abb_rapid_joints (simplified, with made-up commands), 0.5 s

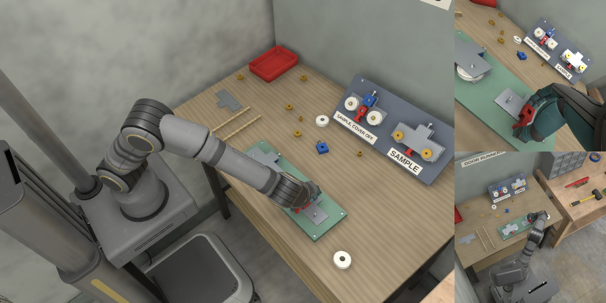R joints 59 32 8 99 37 41 -76, 396 -301 43, -12 14 -98, 99 -2 -13, 43, tips 12 9 104, 17 64 105, 3 65 105. Torso joints 542. Base. Camera 70 -662 891, 25 59 -77, 80 -57 -17
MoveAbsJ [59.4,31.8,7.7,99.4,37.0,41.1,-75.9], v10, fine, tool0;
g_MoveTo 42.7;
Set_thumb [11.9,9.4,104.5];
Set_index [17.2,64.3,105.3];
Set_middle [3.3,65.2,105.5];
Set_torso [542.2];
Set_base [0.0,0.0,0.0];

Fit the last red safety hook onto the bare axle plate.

MoveAbsJ [66.2,29.0,14.5,108.1,47.2,31.0,-91.1], v80, fine, tool0;
g_MoveTo 28.1;
Set_thumb [14.9,31.3,100.5];
Set_index [16.9,50.5,102.8];
Set_middle [3.6,57.6,103.8];
Set_base [-0.1,0.1,0.0];
